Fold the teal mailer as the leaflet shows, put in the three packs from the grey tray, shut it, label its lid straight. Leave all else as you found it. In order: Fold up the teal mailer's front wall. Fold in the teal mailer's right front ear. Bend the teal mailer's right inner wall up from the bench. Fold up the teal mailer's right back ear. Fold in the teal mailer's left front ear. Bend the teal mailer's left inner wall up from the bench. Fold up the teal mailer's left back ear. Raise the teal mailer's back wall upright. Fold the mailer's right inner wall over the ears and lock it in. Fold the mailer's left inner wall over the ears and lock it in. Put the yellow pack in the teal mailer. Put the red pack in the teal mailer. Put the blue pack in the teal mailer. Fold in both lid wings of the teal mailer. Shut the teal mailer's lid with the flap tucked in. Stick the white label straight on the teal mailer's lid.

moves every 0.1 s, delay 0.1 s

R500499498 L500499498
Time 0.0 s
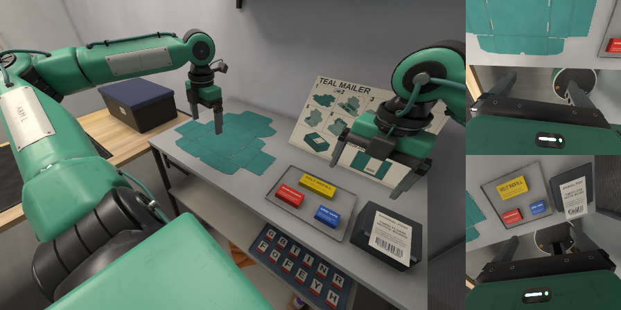C540 R568575319500600500568500426110e623532244 L479577379500600500568500426110e392533346 E547540

R500497498 L500497498
R500492499e499493501 L499491499e501493501
R500485499e499486501 L499484499e501485501
R499478498e499481501 L499478498e501479501
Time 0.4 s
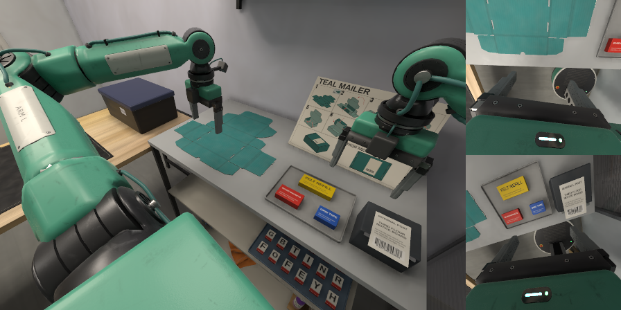C540 R568575319500600500568500426110e622533244 L479576379500600500568500426110e392534346 E547540

R499473498e499478501 L500473498e502477501
R500474499e499478501 L500474498e501477501
R500477499e499479501 L500478498e501478501
R500480499e500481501 L500479499e501479501
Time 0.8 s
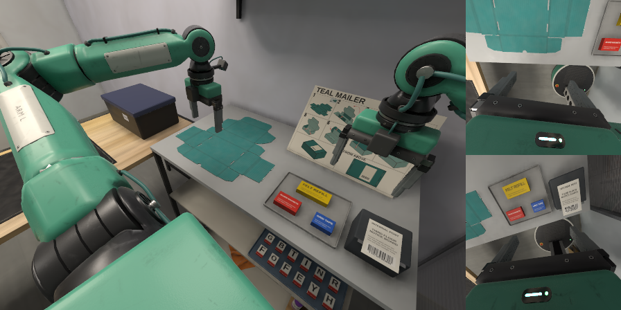C540 R568573319500600500568500426110e622532244 L479575379500600500568500426110e392533346 E547540

R500479498e500480501 L499478499e501479501
R500478498e500480501 L499478498e501479501
R500477498e499479501 L500477498e501478501
R500479498e499481501 L500479498e501480501
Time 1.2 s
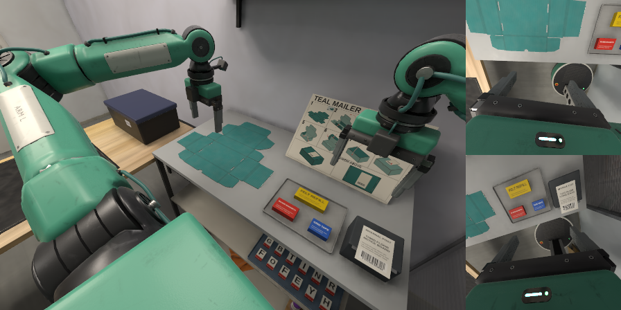C540 R568573319500600500568500426110e622533244 L479575379500600500568500426110e392533346 E547540

R500481499e500482501 L500481499e501481501
R500481499e500482501 L499481499e501481501
R500484498e500483501 L499483498e500482502
R500491498e501489501 L500490498e500489502
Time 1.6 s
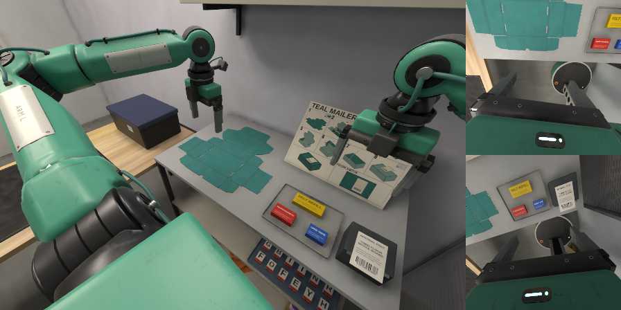C540 R568574319500600500568500426110e622533244 L479575379500600500568500426110e392533346 E547540

hold
hold
hold
hold
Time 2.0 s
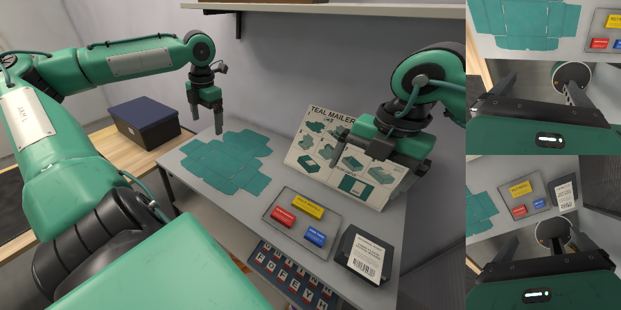C540 R568576319500600500568500426110e623533244 L479577379500600500568500426110e392533346 E547540

hold
B500502500
B500508501
B500517503
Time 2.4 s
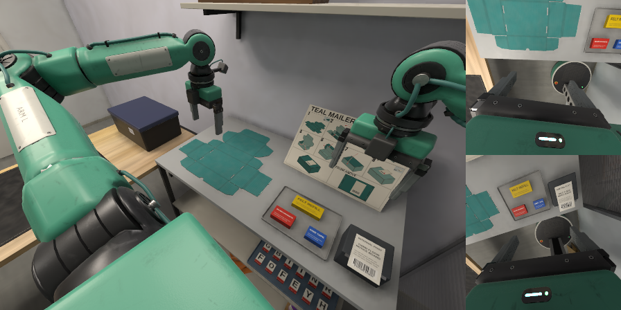C540 R568575319500600500568500426110e623532244 L479577379500600500568500426110e392533346 E547540

L497500500 B499526505
B499534507
B499542508
B499549509
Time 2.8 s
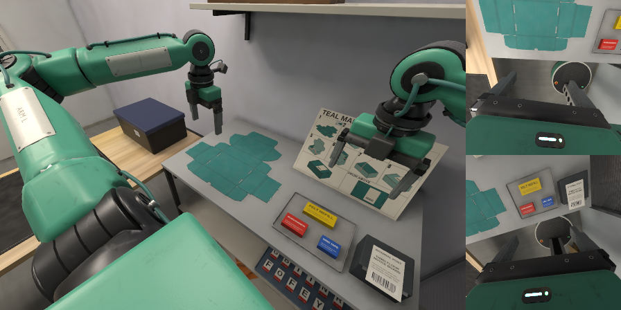C540 R567575319500600500568500427110e624532243 L478577379500600500568500426110e394533345 E547540

B499554510
B499560511
B499564512
B498566513
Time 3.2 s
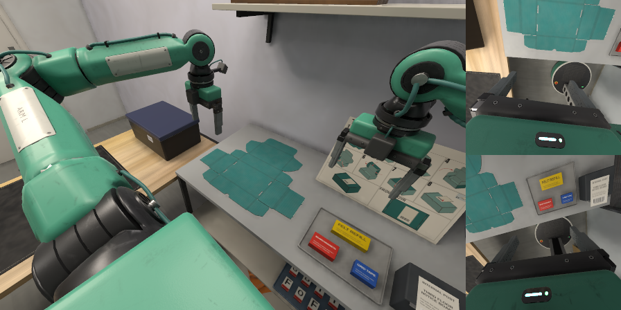C540 R567575319500600500568500427110e624532242 L478577379500600500568500426110e394533345 E547540

B498566513
B498568513
B499567512
B499563512
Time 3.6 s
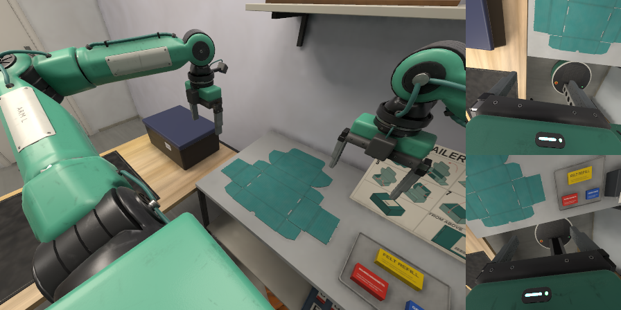C540 R568575319500600500568500426110e625532241 L479577379500600500568500426110e395533344 E547540

B499559511
B499555511
B499549509
B499543508
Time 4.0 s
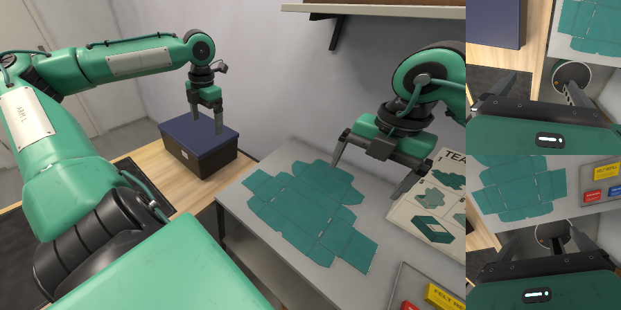C540 R568575318500600500568500426110e625532241 L479577379500600500568500426110e395533344 E547540

B499535507
B499526506
B500518504
B500509501
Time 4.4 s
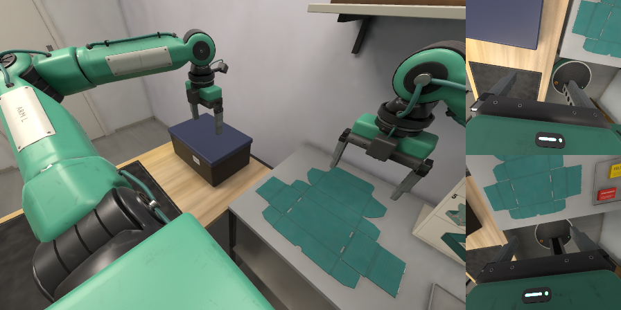C541 R568575318500600500568500426110e624532242 L479577379500600500568500426110e394533345 E547540

hold
hold
hold
hold
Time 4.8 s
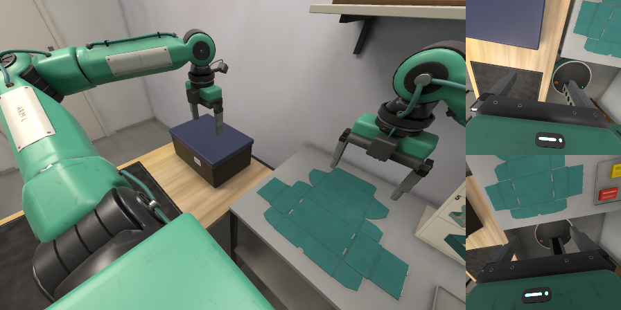C540 R568575319500600500568500426110e623532244 L479577379500600500568500426110e392533347 E547540

R498499500
hold
hold
hold
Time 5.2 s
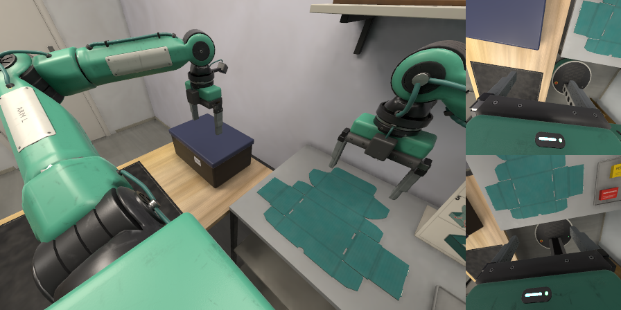C540 R568575319500600500568500426110e623532244 L479577379500600500568500426110e392533346 E547540

hold
hold
E496500
E478502
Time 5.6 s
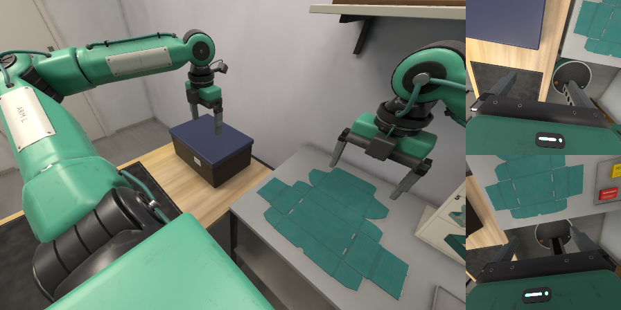C540 R568575319500600500568500427110e623532244 L479577379500600500568500426110e392533346 E547540

E448506
E413510
E384513
E367514
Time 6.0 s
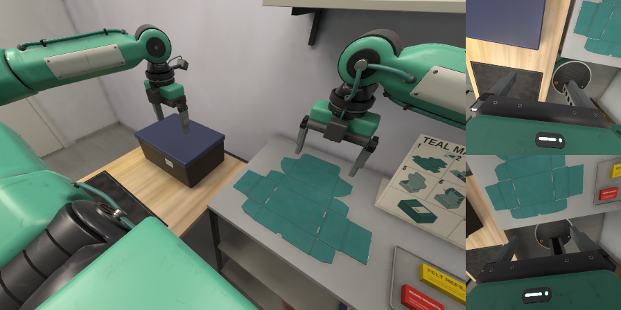C542 R545575332500600500583500444110e616532272 L445576371500600500583500444110e368533319 E534542

E366514
E380513
E408510
E445506
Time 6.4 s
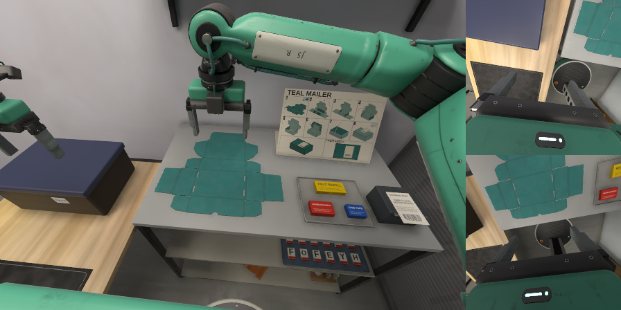C545 R485574342500600500600500496110e577531328 L380575322500600500600500495110e341532238 E502545

hold
hold
hold
hold
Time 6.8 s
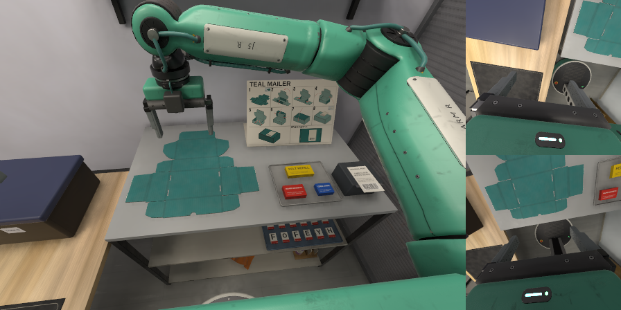C546 R470573339500600500600500509110e563530337 L368575305500600500600500509110e342531216 E494546

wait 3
R500499498499500501500
R498500495498501502500
R495501491496502504500e500503501
R492502487494503506500e501503501
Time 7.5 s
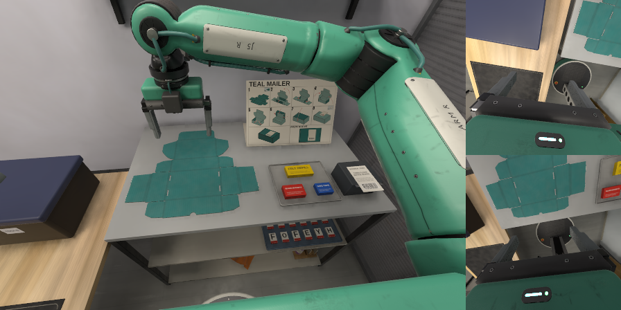C546 R469574338498600498600502508110e563531337 L368575305500600500600500509110e342531216 E494546

R488502484491504508500e502504501
R485501479488506510500e502505501
R482499476486508511500e503505501
R479496473483509513500e503508502
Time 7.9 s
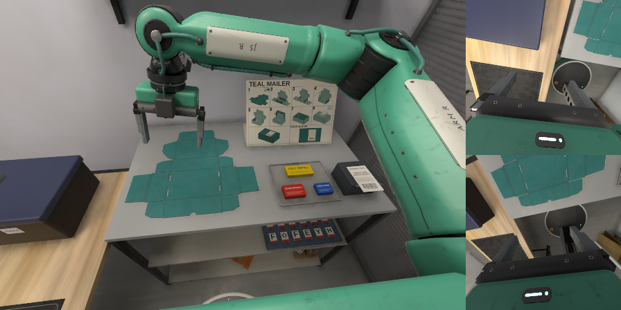C546 R463574331485598484599515500110e564532338 L368575305500600500600500509110e342531216 E494546

R477492471480511514500e504508502
R475487470478513514500e505509502
R473481469475515514500e505510502
R473475471471517514500e506511502
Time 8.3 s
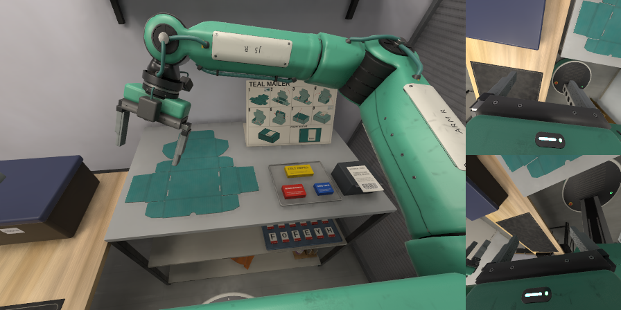C546 R452571319462584462592530476110e566535338 L368575305500600500600500509110e342531216 E494546

R473470475468519514500e508512502
R473464481465521513500e508513502
R474460489463522511500e506513502
R475457499459524509500e508514502
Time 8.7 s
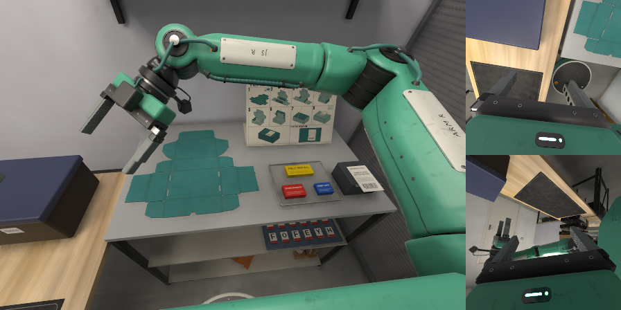C546 R440557310435551444573525437110e569538339 L368574305500600500600500509110e342531216 E494546

R478458510457525508500e508515502
R481462522455527506500e508517502
R485468534453527503500e507519502
R490476543451528502500e508516501
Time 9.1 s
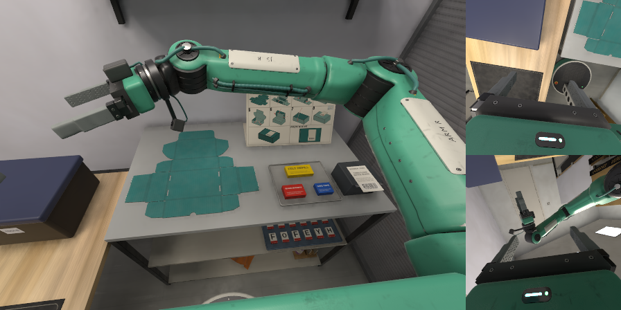C546 R431542316411510455542480412110e572543340 L368575305500600500600500509110e342531216 E494546

R495487550450528500500
R500500556449528498500
R505515557450528497500
R511529557450529495500e507517500
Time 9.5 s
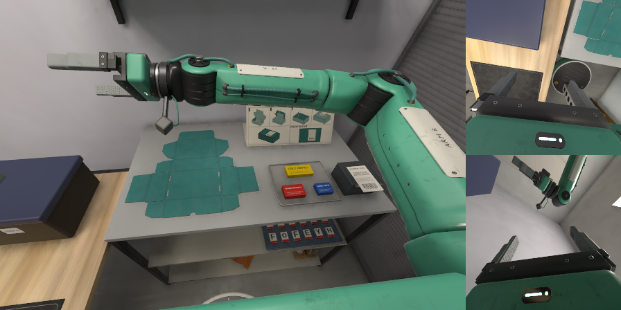C546 R429539338400492496509421439110e576549340 L368575305500600500600500509110e342531216 E494546

R517542552452528493500e508515499 Le500499502
R523553544453527491500e508513499 Le500500501
R529562534454527489500e507512499
R534565522457526488500e507510499
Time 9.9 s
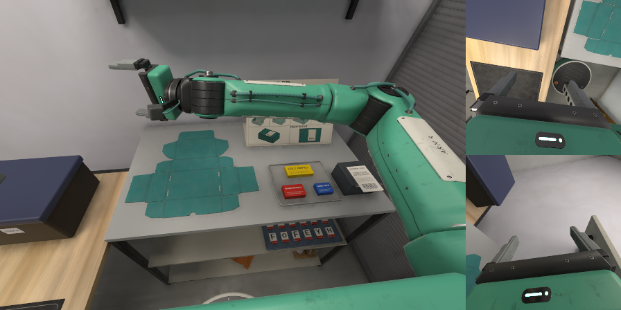C546 R437558359408515536486401507110e580556339 L368575305500600500600500509110e342531216 E494546

R539569511459526486500e507510499
R542568501462525484500e506510498
R544562491465523483500e505508499
R545557483467521483500e505508498
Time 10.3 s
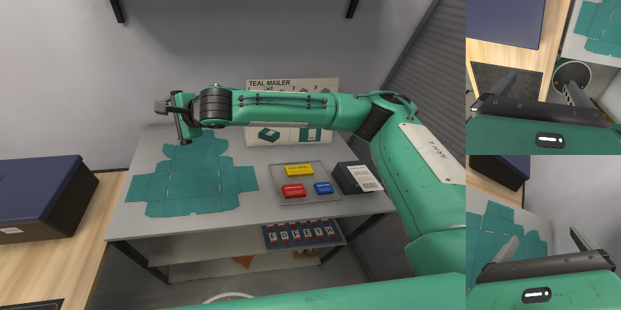C546 R453587363432557545483427566110e584561338 L368575305500600500600500509110e342532216 E494546

R546552477470519482500e505511498
R546542473474517482500e504507498
R545539470477515482500e502507499
R541529471480513482500e503507499
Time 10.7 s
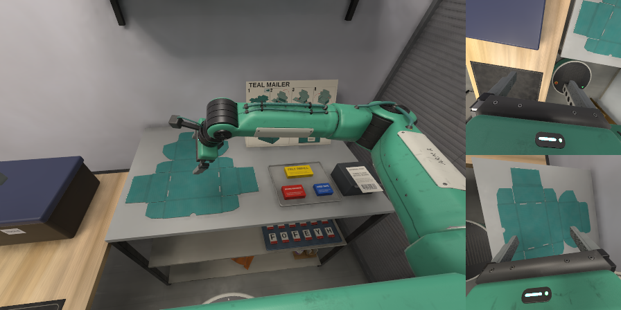C546 R473609353462587530492465593110e587565338 L368575305500600500600500509110e341532217 E494546

R537521472482511483500
R533514474485509485500
R530512476488507487500e503506499
R525507481491505489500
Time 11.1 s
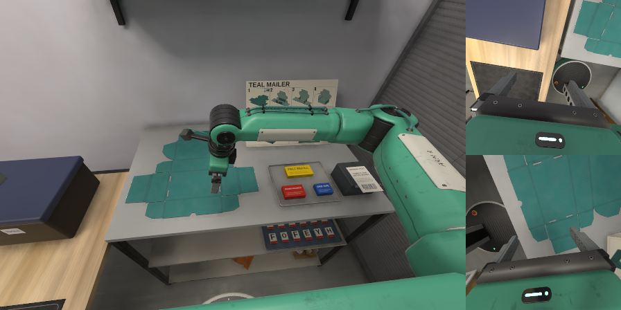C546 R488618341487599511502490599110e588568337 L368576305500600500600500509110e341532216 E494546

R520505484492504491500
R514502489494503494500
R510501492496502496500
R505500496
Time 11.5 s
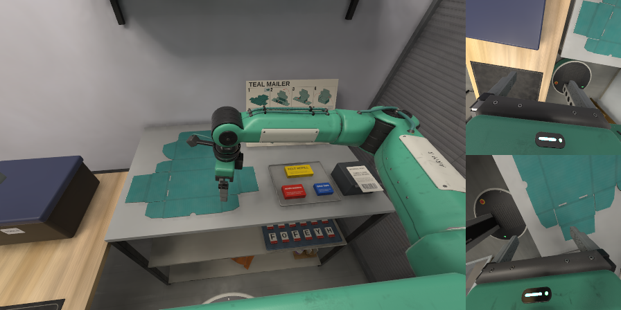C546 R496620335499600501507500600110e589568337 L368575305500600500600500509110e341532217 E494546

hold
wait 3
R502499499
hold
hold
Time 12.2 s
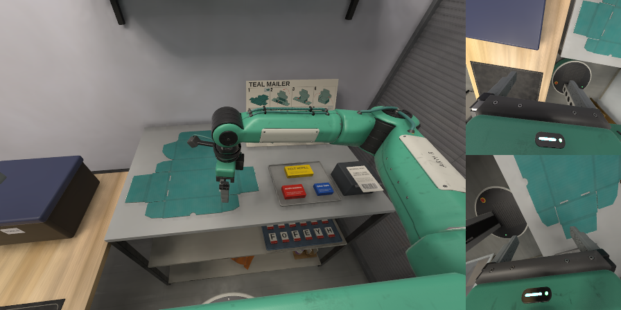C546 R496620335500600500508500600110e590568337 L368575305500600500600500509110e341532216 E494546

R501499498
hold
R501499499
hold
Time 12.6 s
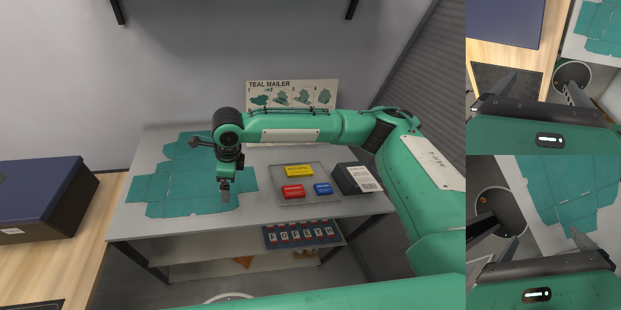C546 R496620335500600500508500600110e590568337 L368575305500600500600500509110e341532217 E494546

L500502499
L499506500500501498500
L499512501501503497500e496518503
L499517502501504496500e494527504
L500521504501505496500e493533507
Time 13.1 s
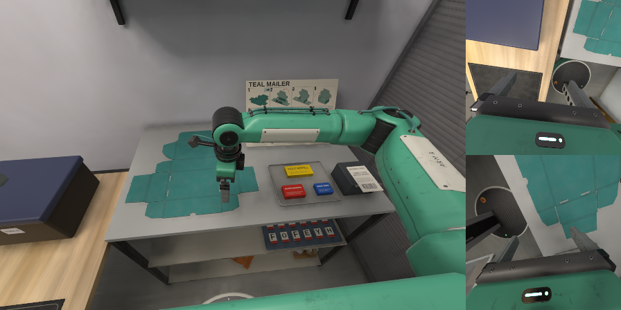C546 R496620335500600500508500600110e590568337 L367578306502600500600498507110e340535217 E494546

L502525507500506495500e493537512
L507529510500509494500e493544517
L512532514501511494500e495549522
L519533519501513495500e497551529
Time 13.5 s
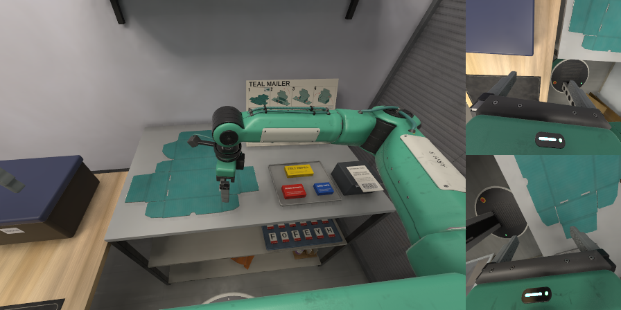C546 R496619335500600500508500600110e590568337 L368589309510599500599490497110e338550221 E494546

R501499499 L525534523501515495500e501550536
L533531528502518496500e505545544
L540528531502519498500e509542550
L545522532502520499500e513536554
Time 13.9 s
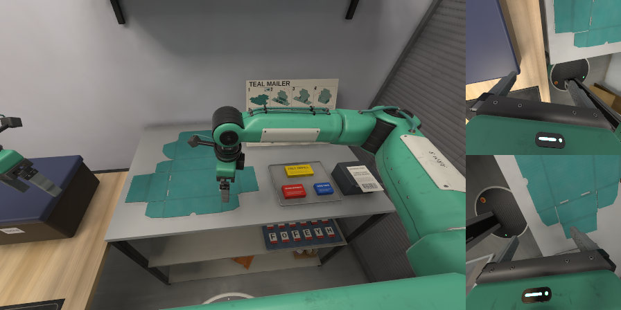C546 R497619335500600500508500600110e590568337 L378603319518598498595482475110e338569234 E494546

L548518532502522500500e516528556
L549513531503522502500e519520556
L549508529504522504500e521512555
L549505527504521504500e522507552
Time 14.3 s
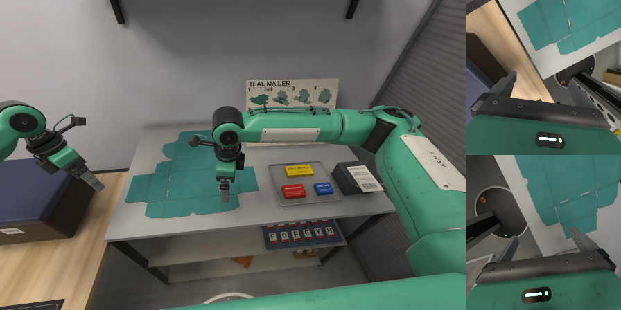C546 R496619334500600500508500600110e590568336 L397612333516599495583484447110e345582257 E494546

L545501523504519505500e523503548
L541499520504518506500e523499544
L536497516503516506500e521496538
L529496513503513505500e519495531
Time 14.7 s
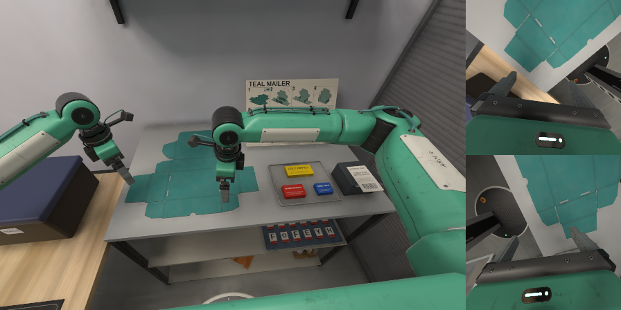C546 R496619334500600500508500600110e590568336 L416613344507600497564493424110e354583278 E494546

L523496509503510504500e515495523
L515497506502506503500e511497516
L509498502501504502500e506498509
hold
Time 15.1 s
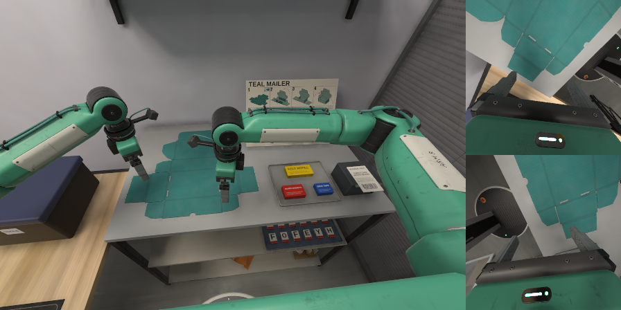C546 R496620334500600500508500600110e589568336 L426612349501600500552499415110e360581288 E494546

L501499499
hold
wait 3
L501498498
hold
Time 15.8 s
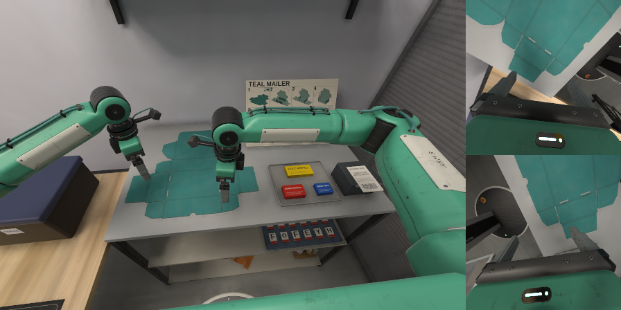C546 R496620334500600500508500600110e589568336 L427612349500600500551500414110e360581288 E494546

hold
R499500499500499500491 L503500502
R488506500501498500500 L511507515500505500500e509492514
R476512501502497500490 L521515530500509500500e520493526
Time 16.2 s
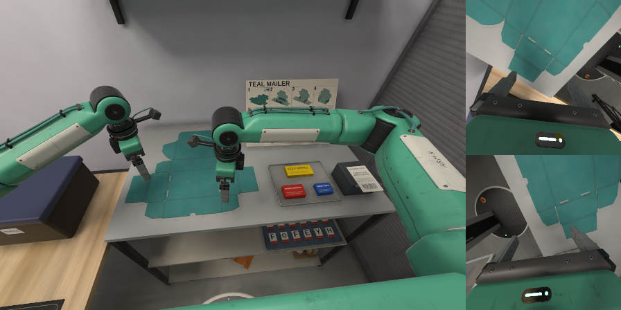C546 R496620334500600500507500600102e589568336 L427612349500600500551500414110e361581289 E494546

R469516501502496500500 L526519539500511500500
R469518501502495500491 L527522540500512500500
R473521501502495500500 L524525536501512500500
R477524500502495500492 L522530531501512500500
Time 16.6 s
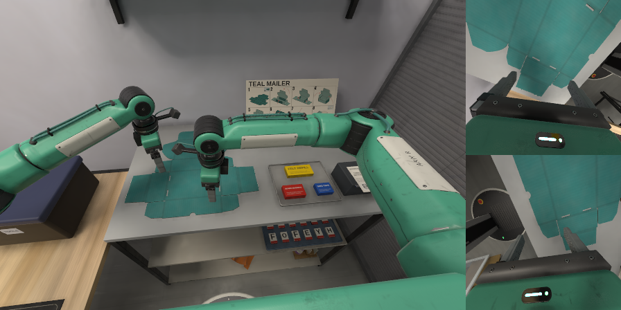C546 R484626335500600502501498600083e577571338 L437620364500600499537499407110e371580300 E494546

R482528499503495500500 L518536525501512500500
R488529500503495500500 L514541519501512500500
R491529500502496501500 L511541514501512500500
R493525500502496501500 L508537510501511500500
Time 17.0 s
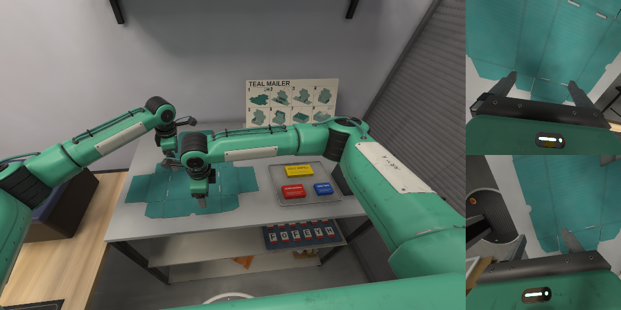C546 R476638335500600505494495600075e569577338 L444635376500600499520499402110e382586307 E494546

R497514499 L505522505
R500504499501499500500 L502507501501502500500
hold
hold
